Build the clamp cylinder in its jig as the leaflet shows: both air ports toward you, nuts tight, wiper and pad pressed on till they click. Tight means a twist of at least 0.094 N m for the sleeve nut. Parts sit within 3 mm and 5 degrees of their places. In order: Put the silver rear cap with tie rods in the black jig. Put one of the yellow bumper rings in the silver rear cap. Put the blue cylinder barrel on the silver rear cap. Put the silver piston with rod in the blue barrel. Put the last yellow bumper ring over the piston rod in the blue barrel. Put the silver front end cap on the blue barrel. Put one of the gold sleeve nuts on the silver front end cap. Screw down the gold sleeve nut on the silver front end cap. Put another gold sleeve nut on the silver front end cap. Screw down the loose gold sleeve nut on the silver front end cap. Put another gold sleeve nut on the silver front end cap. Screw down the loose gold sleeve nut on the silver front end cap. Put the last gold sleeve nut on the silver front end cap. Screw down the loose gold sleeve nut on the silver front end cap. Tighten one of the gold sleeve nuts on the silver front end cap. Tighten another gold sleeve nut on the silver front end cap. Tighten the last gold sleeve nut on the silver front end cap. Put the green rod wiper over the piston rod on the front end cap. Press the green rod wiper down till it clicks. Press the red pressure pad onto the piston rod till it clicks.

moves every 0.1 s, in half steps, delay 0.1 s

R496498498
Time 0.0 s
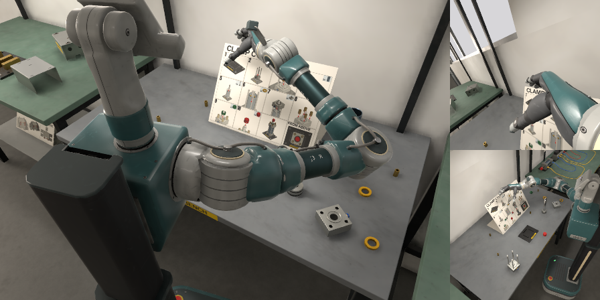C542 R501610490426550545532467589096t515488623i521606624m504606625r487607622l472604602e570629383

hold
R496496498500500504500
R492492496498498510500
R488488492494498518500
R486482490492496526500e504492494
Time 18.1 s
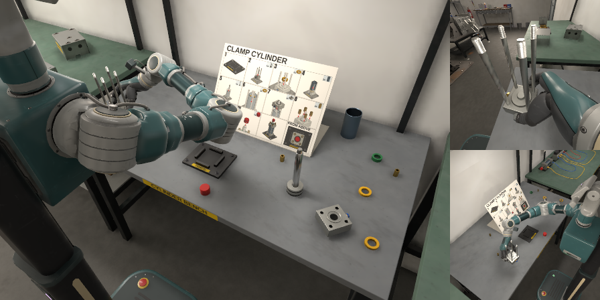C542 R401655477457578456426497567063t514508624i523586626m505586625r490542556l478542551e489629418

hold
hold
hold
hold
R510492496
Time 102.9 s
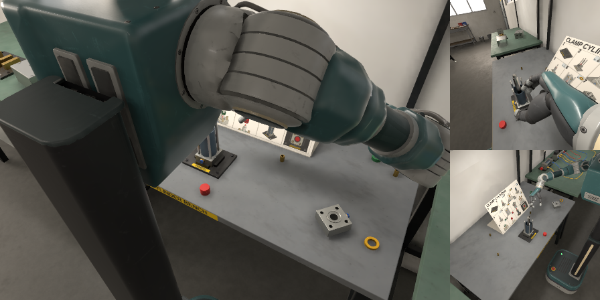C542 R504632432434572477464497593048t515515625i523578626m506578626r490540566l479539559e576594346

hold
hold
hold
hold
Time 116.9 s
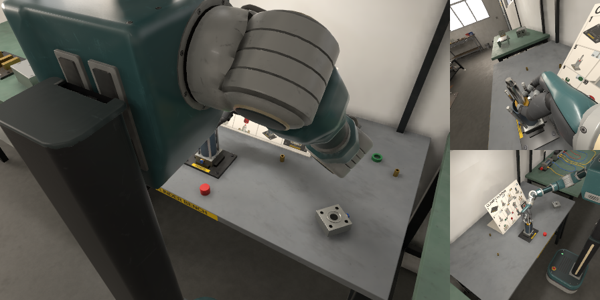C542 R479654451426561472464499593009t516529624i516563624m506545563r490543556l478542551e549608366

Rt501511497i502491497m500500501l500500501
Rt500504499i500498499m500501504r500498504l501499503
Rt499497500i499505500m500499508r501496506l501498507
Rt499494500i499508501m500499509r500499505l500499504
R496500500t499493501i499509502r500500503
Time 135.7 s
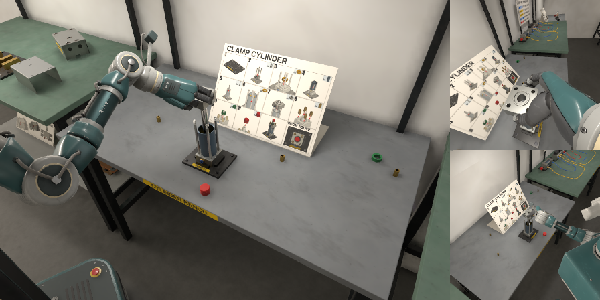C542 R476627447536572559585501447063t515506624i523584625m506584625r490543556l478542551e405613356

hold
hold
hold
R498500500500500498500
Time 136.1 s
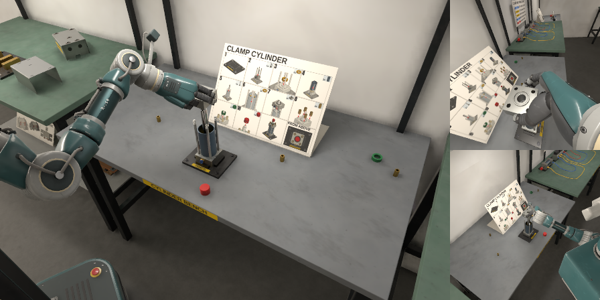C542 R476627448537572558584501445063t514506624i523584625m506584625r490543556l478542550e405613360

R500504498
R502512496
R502518496
R500524496
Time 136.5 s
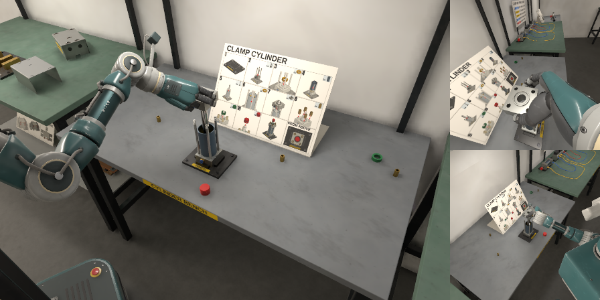C542 R477629447538572558584500445063t514506624i523584625m506584625r490543556l478542551e404614359

R496528498
R496534500
R496538502
R496538502e496502502
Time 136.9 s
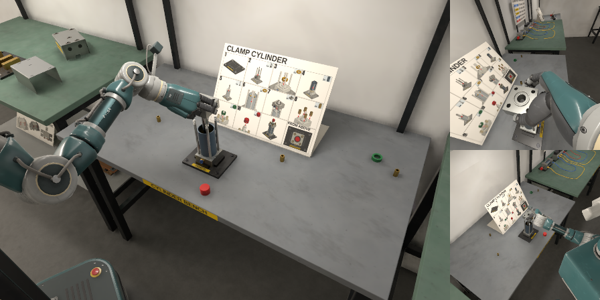C542 R477635447538572558584500445063t514506624i523584625m506584625r490543556l478542551e403615359

R496536500e496502500
R498528498t505538493e498500502
R498520500e498502504
R496508502e500500504
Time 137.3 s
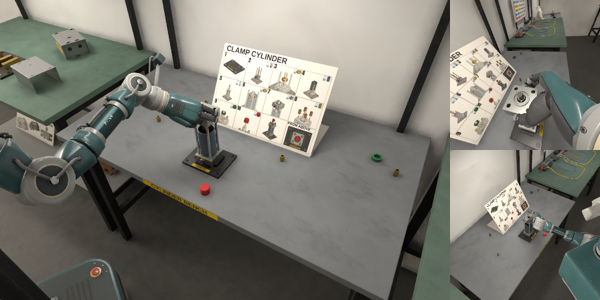C542 R477643447538572558583500445063t515506624i523584625m506584625r490543556l478542551e401615359

R496506500e500500504
Re502498502
R498500500500502500500
hold
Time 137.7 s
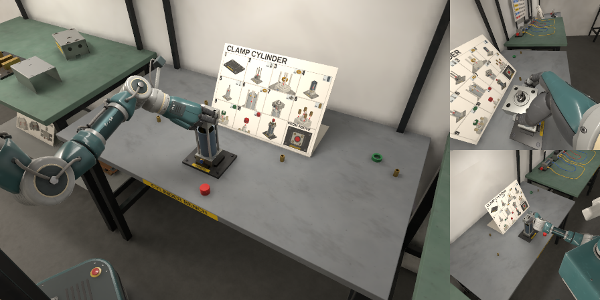C542 R477644447538572558584500445063t515506624i523584625m506584625r490543556l478542551e401616359

hold
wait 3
R498494500
hold
hold
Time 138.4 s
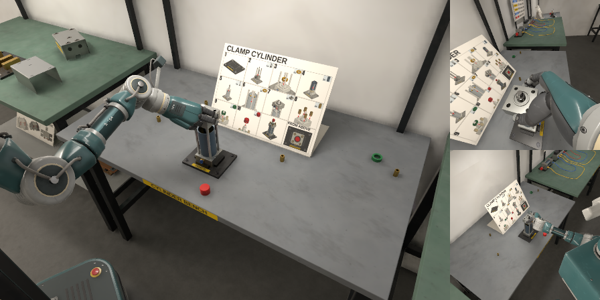C542 R477644447538572558583500444063t515506624i523584625m506584625r490543556l478542551e401616359

hold
R498498500500500498500
R498502500500498498500
R496506500502498498500
R496510500502498498500
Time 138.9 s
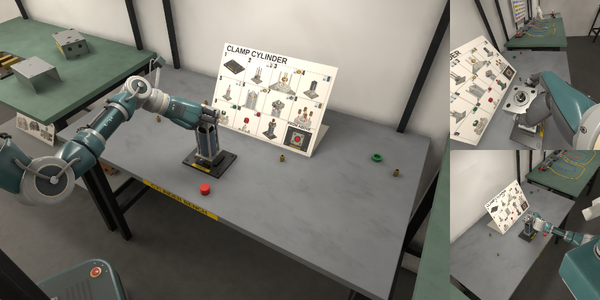C542 R477644447538572558584500445063t515506624i523584625m506584625r490543556l478542551e401616358

R498510502502498498500t503538493i499480497m499482497
R498510502
R496508502
R496508502
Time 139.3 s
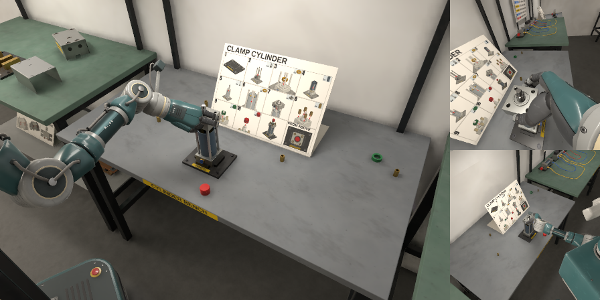C542 R477646447539570560584499446063t516506624i524584625m506584625r490543556l478542551e400616358

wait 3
R498504502
R498500502
R496496502
R496494502
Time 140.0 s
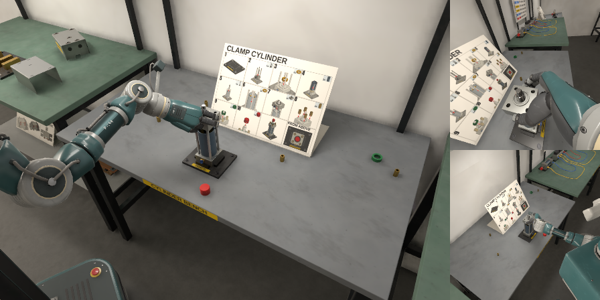C542 R477646447539571559584500446063t516506624i524584625m506584625r490543556l478542551e400616358

R496492502
hold
hold
hold
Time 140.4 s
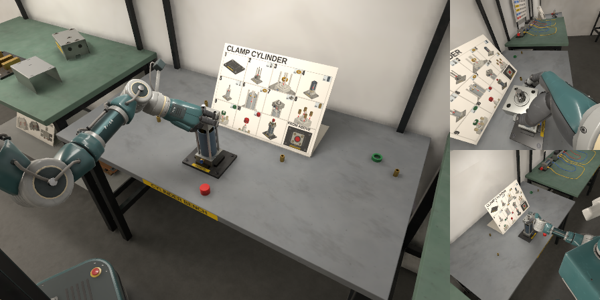C542 R477646447538571559584500446063t514506624i523584625m506584625r490543556l478542551e400616358

hold
R498496500
hold
R500498500
R500500500
R500500502
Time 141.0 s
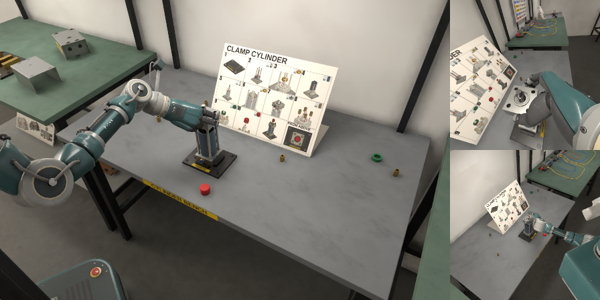C542 R477646447538571559584500446063t515506624i523584625m506584625r490543556l478542551e400616358

R498502504
hold
R496502504
R496502502500500500500
R496504500
R496506500
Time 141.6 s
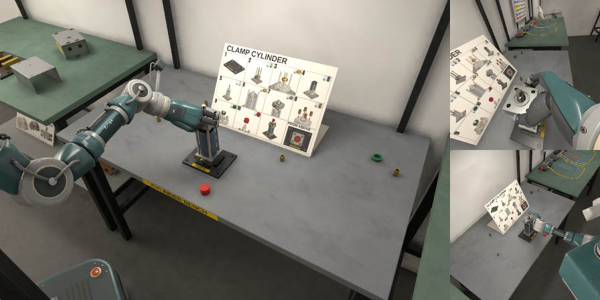C542 R477646447539571559584500446063t515506624i523584625m506584625r490543556l478542551e400616358

R498506500
R498506500
R498508502t502538493
hold
hold
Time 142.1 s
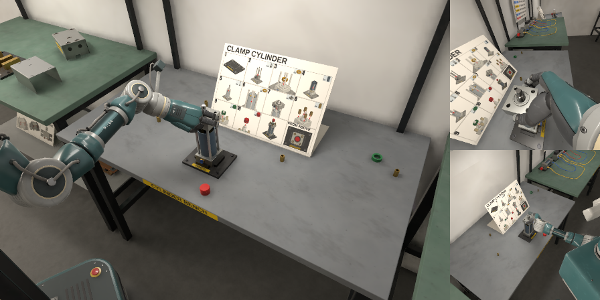C542 R477646447539570560584500446063t515506624i524584625m506584625r490543556l478542551e400616358

hold
R498506502
R498504502
R498500502
R498496502
R498494502
R498492502
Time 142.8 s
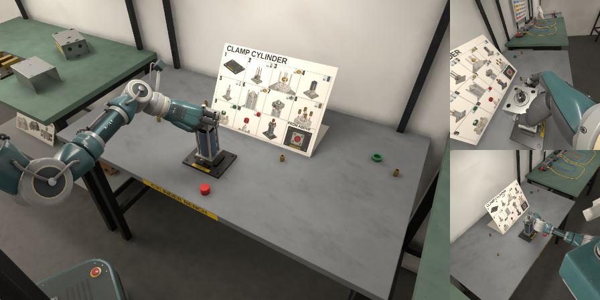C542 R477646447538571559584500446063t514506624i523584625m506584625r490543556l478542551e400616358

hold
hold
hold
R498496502502500498500
hold
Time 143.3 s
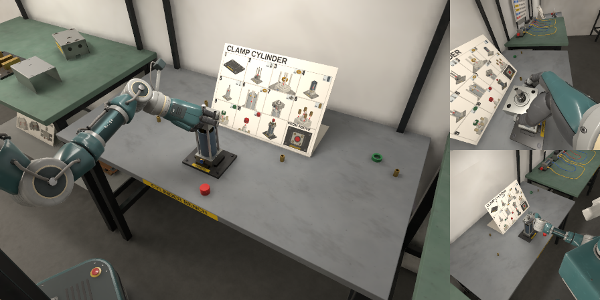C542 R477646447538571559584500446063t514506624i523584625m506584625r490543556l478542551e400616358

R498498502502500498500
R498498504502500498500
R498500504
R496502502
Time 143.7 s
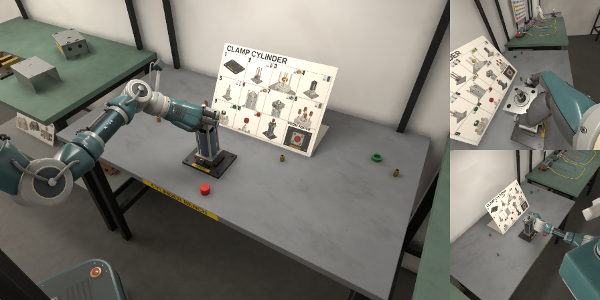C542 R477646447539570560584500445063t514506624i523584625m506584625r490543556l478542551e400616358

R496502500
R496502500
R500502500
R500504500e508496498
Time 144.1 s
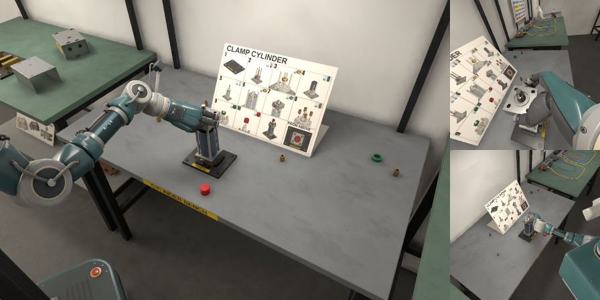C542 R477646447539570560584500445063t514506624i523584625m506584625r490543556l478542551e399617358

R500504502
R500506504
hold
R498508502
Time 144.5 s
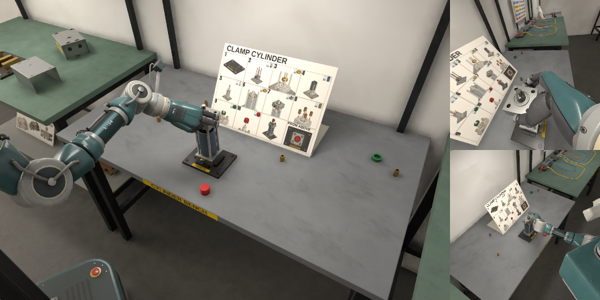C542 R478646447539569560584500445063t514506624i524584625m506584625r490543556l478542551e400616358

hold
hold
R498510502
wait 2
R498506502
R498504502
R498500502
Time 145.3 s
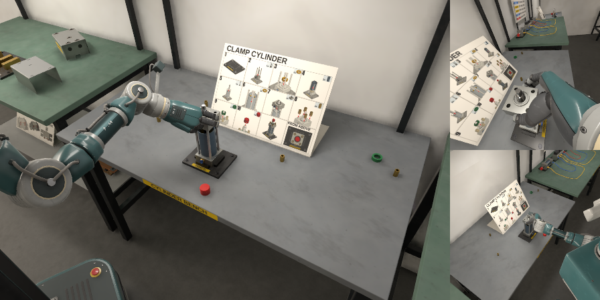C542 R477646447539569560584500445063t515506624i524584625m506584625r490543556l478542551e400616358

R498496502
R498494502
R498492502t504538493i498480497m500483496
hold
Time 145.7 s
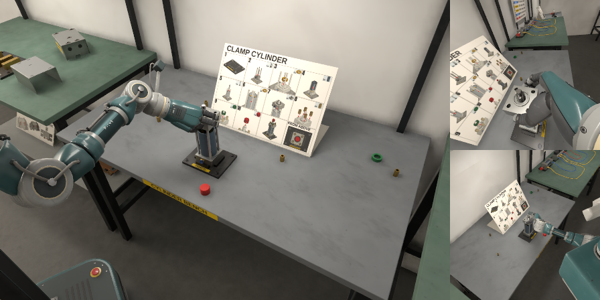C542 R477646447539570560584500445063t514506624i523584625m506584625r490543556l478542551e400616358

hold
R498494502502500498500
R496496502
hold
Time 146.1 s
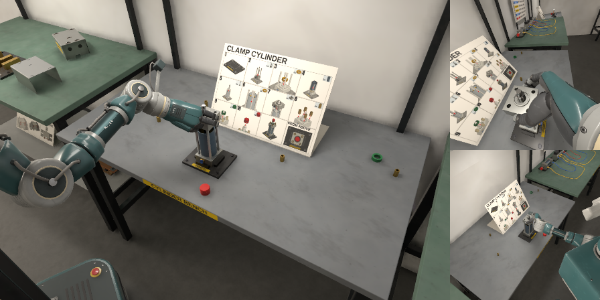C542 R477646447539569560584500445063t514506624i523584625m506584625r490543556l478542551e400616358

R496498502502498498500
R498500500
R500500500
R500500502
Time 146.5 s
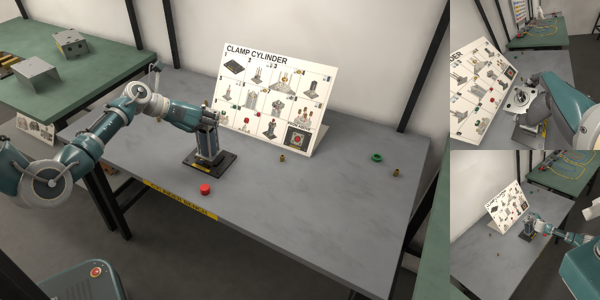C542 R477646447539569561584500446063t514506624i523584625m506584625r490543556l478542551e400616357

R500502502
R500502504
R498504504
R496506504
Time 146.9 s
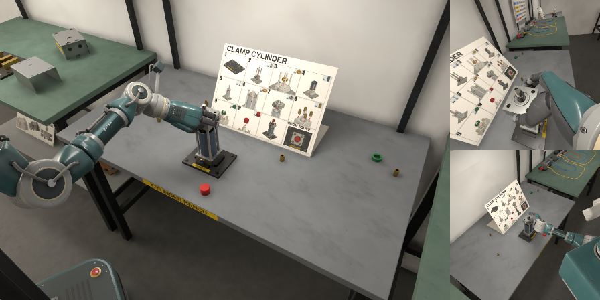C542 R478646447540568561584500446063t515506624i523584625m506584625r490543556l478542551e400616358

R496506500
R496508500
hold
R498508502
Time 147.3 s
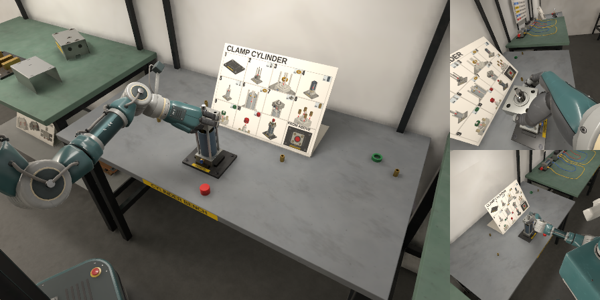C542 R477646447540568561584500446063t515506624i523584625m506584625r490543556l478542551e399616358

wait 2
R498506502
R498504502
R498500502
R498496502
R498494502
R498492502
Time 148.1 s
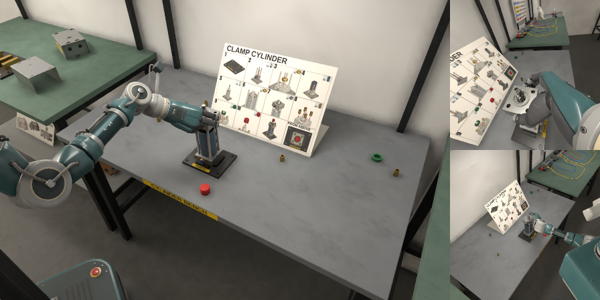C542 R478646447539569561584500446063t515506624i523584625m506584625r490543556l478542551e400616358

hold
hold
hold
hold
